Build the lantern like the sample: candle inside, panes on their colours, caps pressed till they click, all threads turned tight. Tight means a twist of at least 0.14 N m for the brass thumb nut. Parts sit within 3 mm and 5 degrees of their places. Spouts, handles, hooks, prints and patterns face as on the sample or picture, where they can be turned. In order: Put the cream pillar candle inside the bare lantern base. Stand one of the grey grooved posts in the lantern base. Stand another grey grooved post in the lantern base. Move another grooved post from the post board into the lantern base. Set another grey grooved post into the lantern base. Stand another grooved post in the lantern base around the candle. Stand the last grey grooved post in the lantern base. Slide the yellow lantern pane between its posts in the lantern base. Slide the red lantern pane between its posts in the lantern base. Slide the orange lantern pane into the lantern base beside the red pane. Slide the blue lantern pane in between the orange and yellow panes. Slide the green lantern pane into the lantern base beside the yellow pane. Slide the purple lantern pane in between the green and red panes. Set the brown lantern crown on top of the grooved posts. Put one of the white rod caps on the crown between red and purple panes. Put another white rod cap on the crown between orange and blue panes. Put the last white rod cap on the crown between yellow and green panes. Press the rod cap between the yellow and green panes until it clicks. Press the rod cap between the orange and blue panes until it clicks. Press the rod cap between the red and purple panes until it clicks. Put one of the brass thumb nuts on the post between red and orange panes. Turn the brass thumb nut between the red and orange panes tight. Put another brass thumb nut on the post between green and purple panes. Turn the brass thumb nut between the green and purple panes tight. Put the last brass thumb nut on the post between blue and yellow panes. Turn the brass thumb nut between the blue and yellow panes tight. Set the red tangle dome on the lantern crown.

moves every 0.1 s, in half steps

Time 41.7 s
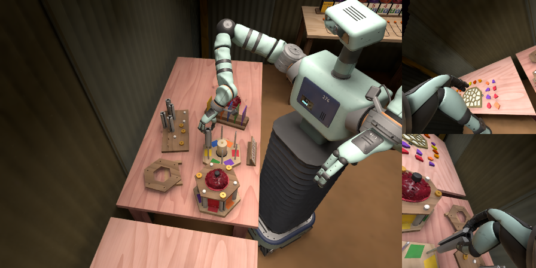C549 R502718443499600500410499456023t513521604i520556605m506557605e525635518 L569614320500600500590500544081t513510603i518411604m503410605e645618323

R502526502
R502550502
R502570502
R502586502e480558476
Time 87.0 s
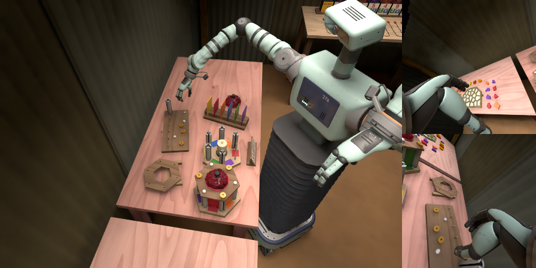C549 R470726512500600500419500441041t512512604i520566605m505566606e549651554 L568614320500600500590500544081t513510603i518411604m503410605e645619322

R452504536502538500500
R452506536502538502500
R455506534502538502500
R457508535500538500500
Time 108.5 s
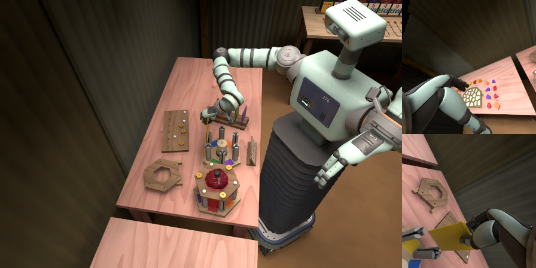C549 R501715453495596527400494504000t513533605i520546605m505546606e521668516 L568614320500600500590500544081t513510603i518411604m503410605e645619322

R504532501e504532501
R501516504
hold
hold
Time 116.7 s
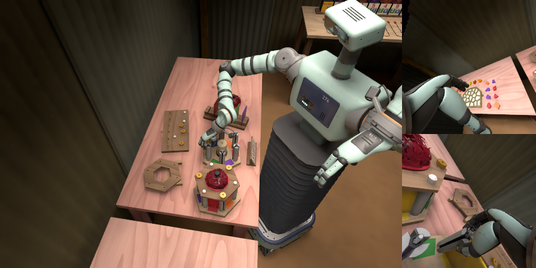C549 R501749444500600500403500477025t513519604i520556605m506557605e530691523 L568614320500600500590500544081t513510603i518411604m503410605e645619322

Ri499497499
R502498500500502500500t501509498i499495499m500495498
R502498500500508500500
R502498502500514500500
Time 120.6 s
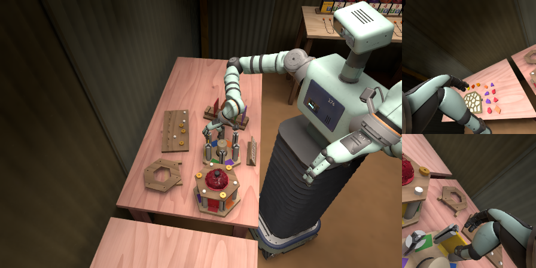C549 R510735448500600500400500499040t513513604i520565605m506565605e544686520 L563614318500600499594500534081t513510603i518411604m503410605e640619310

R506494491 B491540454
B494527468
B497513485
B496511486
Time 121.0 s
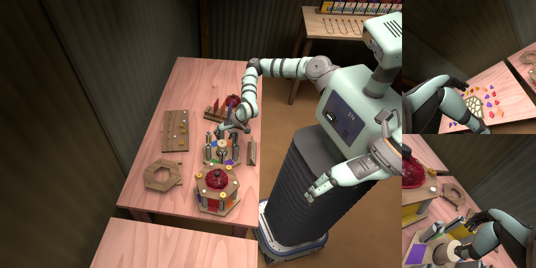C549 R521733445499600501400499509040t513513604i520565605m506565605e561685519 L562615308499600501597501524081t513510603i518411604m503410605e634618299

B490521472
B484535455
B481543447
B481543448
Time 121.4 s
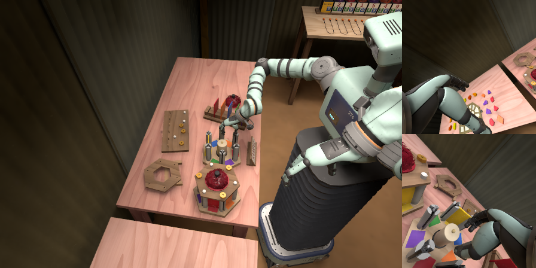C549 R528736454501600499402501519040t513513604i520565605m506565605e581685515 L553614317501600498599500514081t513510603i518411604m503410605e629619288

B484536457
B490523472
hold
hold
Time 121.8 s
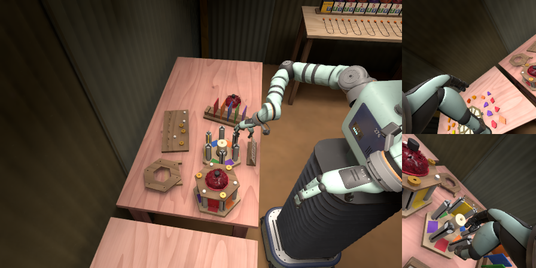C549 R544733447499600501404499529040t513513604i520565605m506565605e598685511 L556615305499600501600501504081t513510603i518411604m503410605e623618282

hold
hold
hold
hold
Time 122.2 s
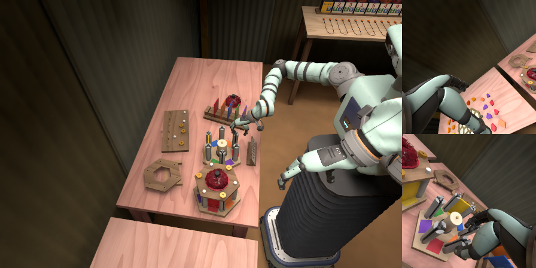C549 R541735453501600499404501530040t513513604i520565605m506565605e597685512 L552614313500600499600500504081t513510603i518411604m503410605e624619282

hold
hold
hold
hold
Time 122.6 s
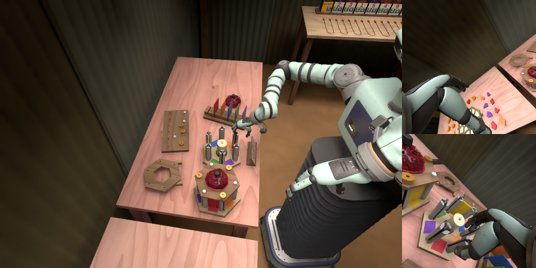C549 R542734449500600500404500529040t513513604i520565605m506565605e597685511 L553615309500600500600500504081t513510603i518411604m503410605e623619281

R500488510500500500500t500505500i500496500m500496500
R502470511502502500500t500511500i500490500m500490500
R494460529506502499500t500503500i500499500m500499500
R484458554508504500500t501507499i499497499m499497499
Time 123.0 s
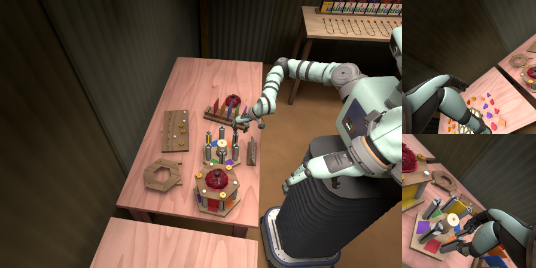C549 R541730454501600502405500530027t513520604i520559605m506559605e597682513 L553614311500600500600500504081t513510603i518411604m503410605e624619281

R473468578508504500500t500502500i500497500m500496500
R468482596509504498500t500503500m500496500
R464494605507504497500t500503501m500496501 L501496506
R466500605506504499500t500501500i500499500m500499500
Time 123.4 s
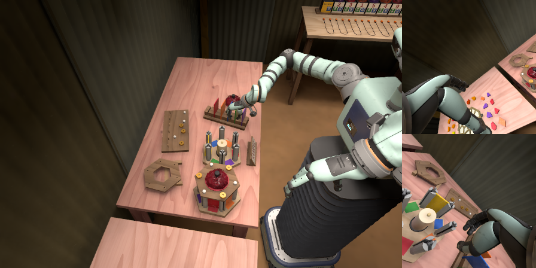C549 R534726474503600508406500533022t513522604i520557605m506556605e603675520 L553614310500600500600500504081t513510603i518411604m503410605e624619281

R468504602508504500500t500507498i499497499m500496499
R467504600508504500500t500502500i500499500m500499500
R467506598508504500500t500506499i500497500m500497499
R467510598508504500500t500498501i500500501m500501501
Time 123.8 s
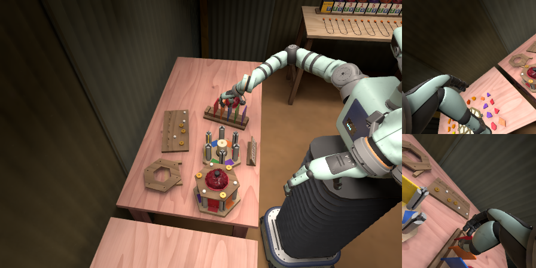C549 R526727496504599513407499536015t513526604i520555605m506554605e608673524 L553614310500600500600500504081t513510603i518411604m503410605e624619281

R467516598508504500500m500501500
R467520598508504500500
R468530596510504500500
R469538590510506500500
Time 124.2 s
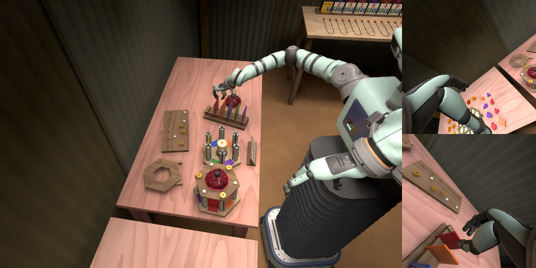C549 R518733518506598519408498539017t513525604i520555606m506555605e608675523 L553614310500600500600500504081t513510603i518411604m503410605e624619281

R477548569508506500500
R485554548508504500500
R492544523506502499500
R499530506e488512488
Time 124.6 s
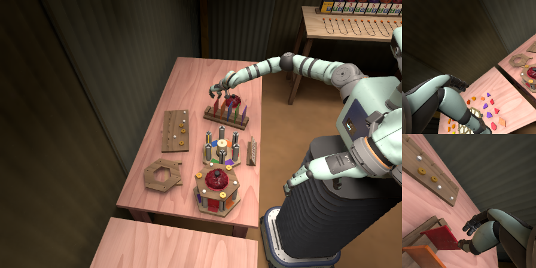C549 R515742530508597523409498541018t513525604i520555606m506555605e604681519 L553614311500600500600500504081t513510603i518411604m503410605e624619281

R503514496
hold
hold
hold
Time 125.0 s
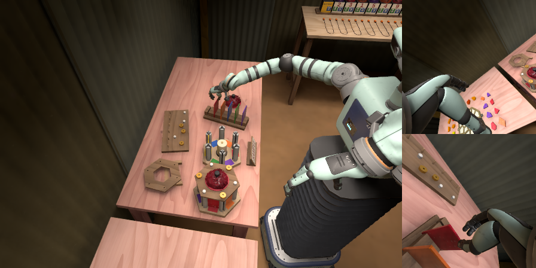C549 R514745530508597524409497541018t513525604i520555606m506555605e603681518 L553614310500600500600500504081t513510603i518411604m503410605e624619281

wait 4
R502496498
hold
hold
R503502494502500500500
R504508491504498501500
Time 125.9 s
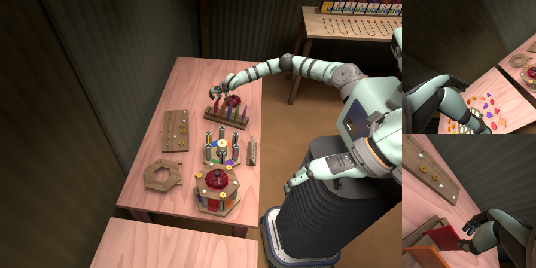C549 R514746530508597525409497541018t513525604i520555606m506555605e603681518 L553614310500600500600500504081t513510603i518411604m503410605e624619281

R503516493
R503522494t500503500i500496499m500498500
R503520496t500505500i500493499m500496500
R504516501i500494500m500496500
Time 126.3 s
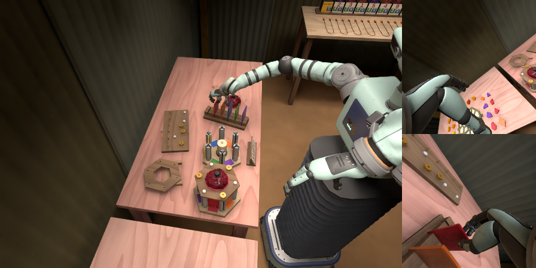C549 R515750529507596526409496541013t513527605i520552605m506553605e603684517 L553614310500600500600500504081t513510603i518411604m503410605e624619281

R504508501t500505500i500496500m500495500
Rt500504500i500495500m500495500
Rt500504500i500495500m500495500
Rt500505500i500495500m500495500
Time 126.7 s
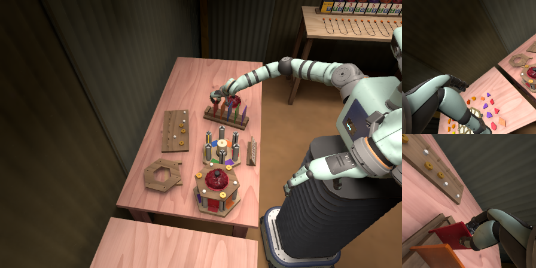C549 R515752529507596526409496541003t513531605i520546606m506547605e603685517 L553614310500600500600500504081t513510603i518411604m503410605e624619281

Rt499500500i500500499m500495500
Rt500503499i500498499m500499500
Rt501508497i499496498m499498498
Rt501514495i499494498m499497497
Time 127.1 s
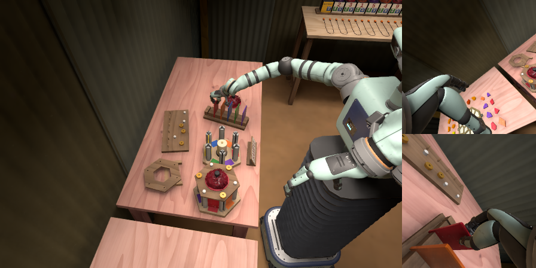C549 R515752529507596526409496541002t513531605i520545605m506546606e603685517 L553614310500600500600500504081t513510603i518411604m503410605e624619281

R502496500t501514495i498493498m499495497
R502484498
R502468498
R502448498
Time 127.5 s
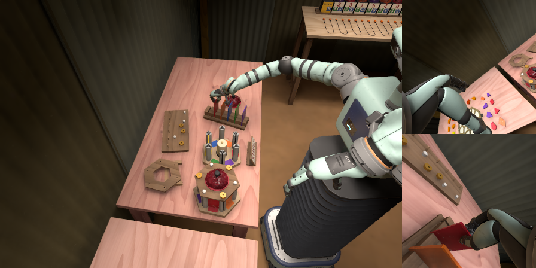C549 R515749529507596526409496541000t513533604i520545606m505546605e603683518 L553614311500600500600500504081t513510603i518411604m503410605e624619281

R502428500500496500500
R502410498500492502500
R505398497500488502500
R505394495500486500500
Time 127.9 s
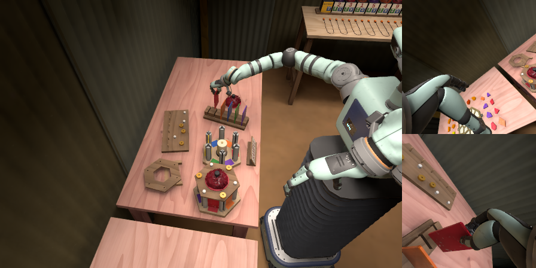C549 R515734529505596526407495537000t513532604i520545606m505546605e607674522 L553614310500600500600500504081t513510603i518411604m503410605e624619281

R505394493500486500500
R507402487500486500500
R508416479500488500500
R510444469500490500500e509466506
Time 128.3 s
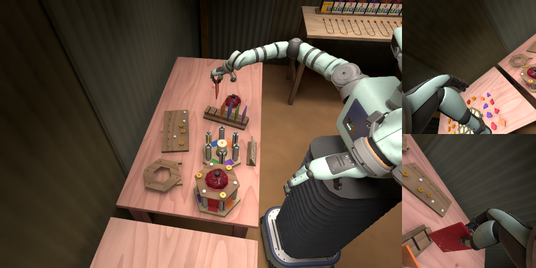C549 R516711526502596527403495526000t513533604i520545606m505546605e610664525 L553614311500600500600500504081t513510603i518411604m503410605e624619281

R514470458500492500500e504480503
R520484437500494500500
R526488415500492500500
R530488404500490500500
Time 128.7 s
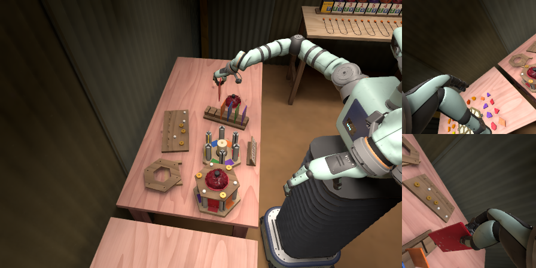C549 R519706512500596527402494520000t513533604i520545606m505546605e611661526 L553614311500600500600500504081t513510603i518411604m503410605e624619281

R534490398500490500500
R534492397500490500500
R532492396498492500500
R530494398498492500500
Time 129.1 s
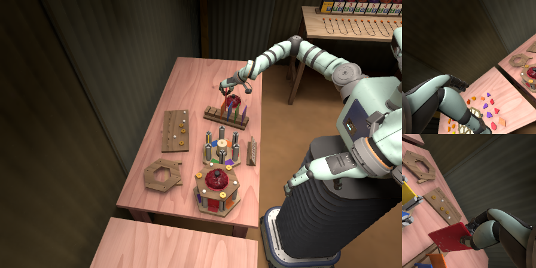C549 R526705490497596527401494513000t513533604i520545606m505546605e607662524 L553614310500600500600500504081t513510603i518411604m503410605e624619281

R530498398500492500500
R532504398500492500500
R532508398500492500500
R531516402498494500500
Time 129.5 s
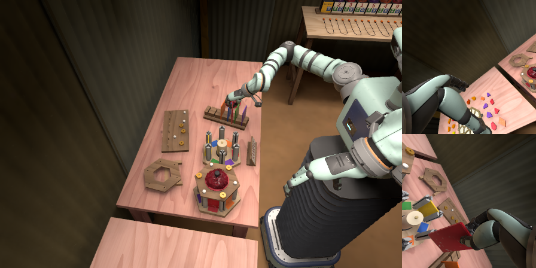C549 R531706470496596528400493507000t512533604i520545606m505546605e598666517 L553614310500600500600500504081t513510603i518411604m503410605e624619281

R529528410498494500500
R523542431500494500500
R516552458500496500500
R510544481
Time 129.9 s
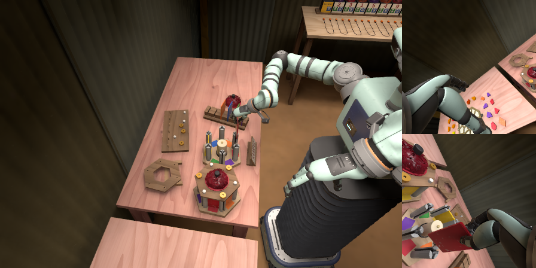C549 R537715452494596527400493503000t513533604i520545606m505546605e591673510 L553614310500600500600500504081t513510603i518411604m503410605e624619281

R505530497
R502514502
hold
hold
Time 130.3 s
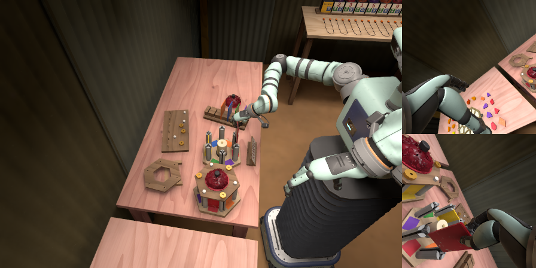C549 R537720452494596527400493503000t512533604i520545606m505546605e591676509 L553614310500600500600500504081t513510603i518411604m503410605e624619281

hold
R504498501498502502500
R504502503493506505500
R503504505491506504500
